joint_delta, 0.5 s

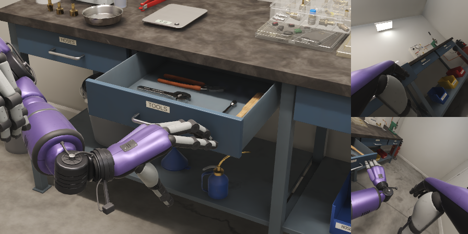R joints 94 13 -85 112 54 -99 95, 661 56 268, 0 0 -100, 100 0 0, 168, tips 26 -18 216, 37 182 218, 7 183 219, -22 184 213, -49 181 180. L joints 41 8 -43 58 -55 -89 97, 961 441 -25, 38 62 -68, -34 -59 -73, 168, tips 26 19 216, 37 -182 218, 7 -183 219, -19 -177 214, -49 -181 180. Torso joints 418. Camera 1570 -672 868, -44 75 -49, 87 50 -1

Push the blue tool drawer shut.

L479592530549547559496500t500500500i500500500m500500500r494488498l500500500
